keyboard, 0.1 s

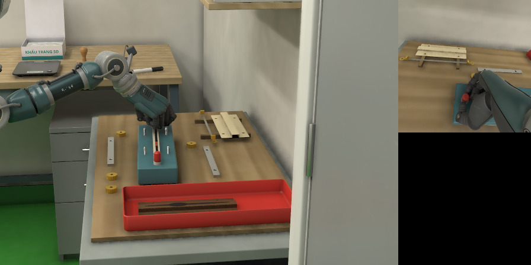R -116 559 1703, 0 90 45, 97 12 -23, 12, tips 17 28 107, 17 67 108, 6 43 74, -10 40 66, -22 39 59. Base. Camera 623, 0 32 95, 100 0 0

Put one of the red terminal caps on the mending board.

> x3 thumb 0 3 0 index 0 -3 0
